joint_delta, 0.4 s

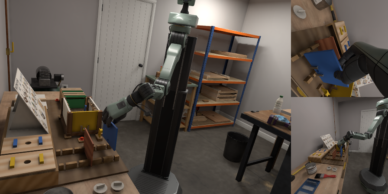R joints 1 37 68 -43 -86 17, 728 -163 197, -33 -44 -83, 83 -56 -4, 4, tips 20 43 148, 27 67 150, 5 65 150, -16 60 145. Torso joints 826. Base. Camera 1653 257 679, -92 -25 -29, -31 94 15

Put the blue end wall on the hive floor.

R573436719598499248496t502516494i500489496m500496498r500499500 B500500500
